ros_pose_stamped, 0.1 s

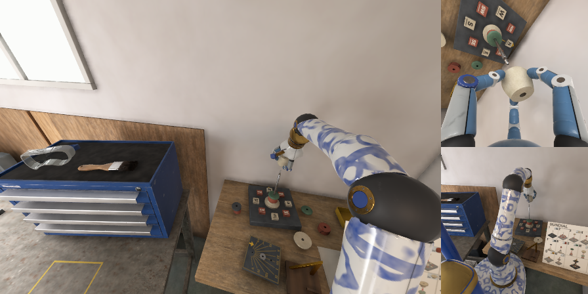R 651 16 331, 41 4 -91, 91 11 41, 47, tips 0 -26 145, 28 16 146, -32 17 146. Base. Camera 28 171 771, 82 19 -53, 23 -97 0
pose: {position: {x: 0.6514, y: 0.0158, z: 0.3308}, orientation: {x: 0.650, y: 0.731, z: 0.155, w: 0.142}}
gripper: {position: 0.0474}
thumb: {thumb_x: 0.0000, thumb_y: -0.0264, thumb_z: 0.1451}
index: {index_x: 0.0280, index_y: 0.0163, index_z: 0.1459}
middle: {middle_x: -0.0320, middle_y: 0.0173, middle_z: 0.1460}
base: {forward: 0.0000, left: 0.0000, turn_left: 0.000}

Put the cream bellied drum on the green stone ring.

pose: {position: {x: 0.6477, y: 0.0181, z: 0.3235}, orientation: {x: 0.648, y: 0.735, z: 0.148, w: 0.136}}
gripper: {position: 0.0327}
thumb: {thumb_x: 0.0000, thumb_y: -0.0009, thumb_z: 0.1324}
index: {index_x: -0.0076, index_y: -0.0022, index_z: 0.1249}
middle: {middle_x: 0.0050, middle_y: -0.0034, middle_z: 0.1254}
base: {forward: 0.0001, left: 0.0001, turn_left: 0.000}
